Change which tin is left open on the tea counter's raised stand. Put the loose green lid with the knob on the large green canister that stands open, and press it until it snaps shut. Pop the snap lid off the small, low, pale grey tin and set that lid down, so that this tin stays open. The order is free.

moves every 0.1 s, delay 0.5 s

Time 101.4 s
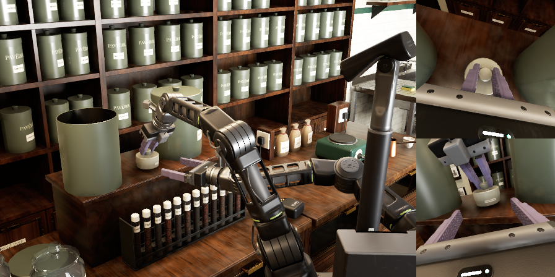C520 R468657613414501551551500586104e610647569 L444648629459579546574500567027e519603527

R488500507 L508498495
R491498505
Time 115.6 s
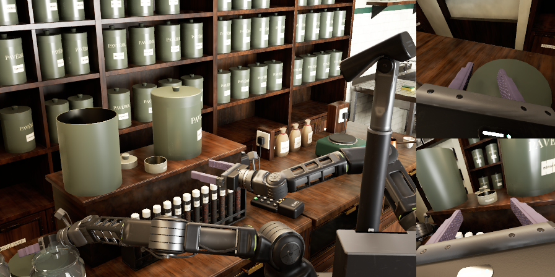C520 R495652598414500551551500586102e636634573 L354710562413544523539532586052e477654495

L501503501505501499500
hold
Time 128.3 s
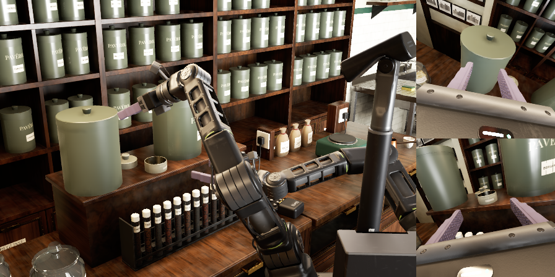C520 R495652598414500551551500586102e636634573 L440596572423547543548499588055e519610477

hold
hold
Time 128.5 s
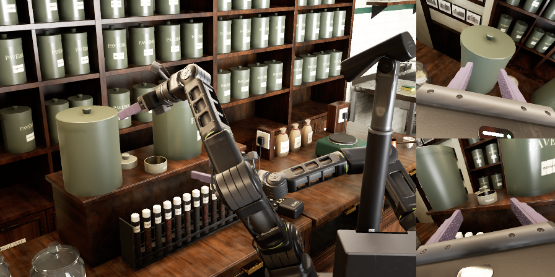C520 R495652598414500551551500586102e636634573 L440596572423547543548499588055e519610477

hold
hold
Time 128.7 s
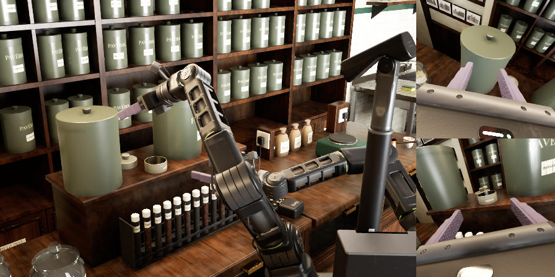C520 R495652598414500551551500586102e636634573 L440596572423547543548499588055e519610477

hold
hold
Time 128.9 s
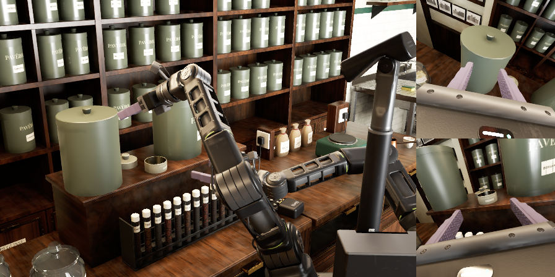C520 R495652598414500551551500586102e636634573 L440596572423547543548499588055e519610477

done
